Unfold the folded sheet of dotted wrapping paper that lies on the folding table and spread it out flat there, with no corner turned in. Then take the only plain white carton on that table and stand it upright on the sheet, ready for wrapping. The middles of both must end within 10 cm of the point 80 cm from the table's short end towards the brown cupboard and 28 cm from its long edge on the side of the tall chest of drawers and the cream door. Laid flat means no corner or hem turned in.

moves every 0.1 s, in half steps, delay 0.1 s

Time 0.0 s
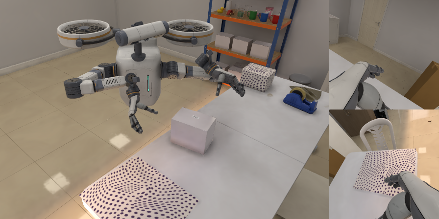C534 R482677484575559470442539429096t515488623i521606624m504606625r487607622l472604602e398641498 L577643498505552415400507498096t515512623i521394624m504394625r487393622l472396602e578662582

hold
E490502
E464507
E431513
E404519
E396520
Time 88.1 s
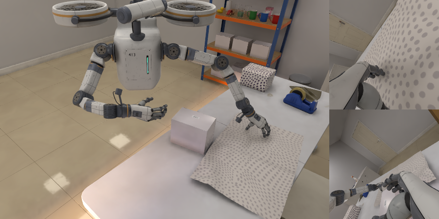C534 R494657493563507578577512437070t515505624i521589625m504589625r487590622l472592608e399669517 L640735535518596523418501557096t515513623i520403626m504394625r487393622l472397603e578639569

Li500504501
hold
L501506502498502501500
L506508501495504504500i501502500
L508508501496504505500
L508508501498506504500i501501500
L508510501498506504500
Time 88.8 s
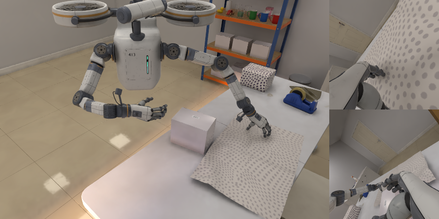C534 R494657493563507578577512437070t515505624i521589625m504589625r487590622l472592608e399669517 L641735535517597520419502559096t515513623i520406627m504394625r487393622l472397603e578640569

L510508503498506504500i501500501
L504514502499506506500e497506475
L504512502501506504500e496502468
L507510500500506500500i501497499e498506467
R504500499 L509510498500504500500i501496498e492510466
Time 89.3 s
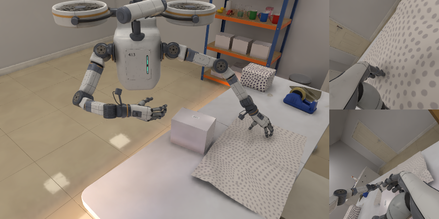C534 R494657493563507578577512437070t515505624i521589625m504589625r487590622l472592608e399669517 L645735535516597516423502563096t515513623i520405627m504394625r487393622l472397603e577641565

L502506496501506504500i501494498e494508462
L501504494i501494498
Lt500499500
hold
Li501500500
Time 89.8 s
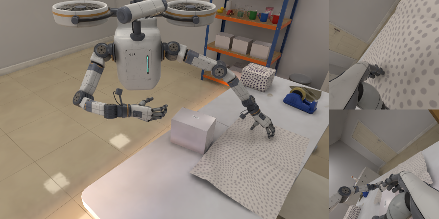C534 R494657493563507578577513437070t515505624i521589625m504589625r487590622l472592608e399669517 L647736536516597516425502566096t515512623i521400625m504394625r487393622l472397603e576643558

Li501501501
Li500503501
Li500504501
Li500504501
Li500505501
hold
L497504500
Li500505501
Li500506502
Li500507502
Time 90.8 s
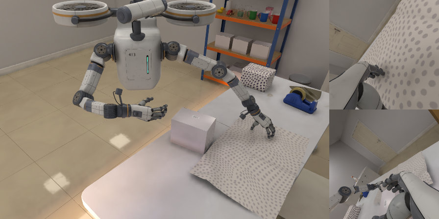C534 R494657493563507578577512437070t515505624i521589625m504589625r487590622l472592608e399669517 L647736535516597515425502566096t515512623i521403626m504394625r487393622l472397603e576643558

hold
Li501502500
Li501501500
Li501500499
Li501500500
